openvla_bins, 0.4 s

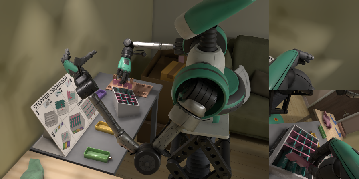R -72 -47 1877, -34 85 40, 13 46 -88, 0, tips 15 39 124, 24 53 126, 6 53 125, -10 42 56, -22 42 51. L -218 -149 1288, 26 -67 70, 95 6 -30, 96, tips 15 12 123, 21 -106 124, 4 -106 125, -13 -107 122, -28 -104 102. Base. Camera 1920, 1 -84 -55

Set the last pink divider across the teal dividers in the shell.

131 140 125 128 107 113 0 128 128 128 128 128 128 128 129 129 128 128 128 128 128 128 128 128 128 128 128 128 255 128 128 128 128 128 128 128 128 128 128 128 128 128 128 128 128 128 128
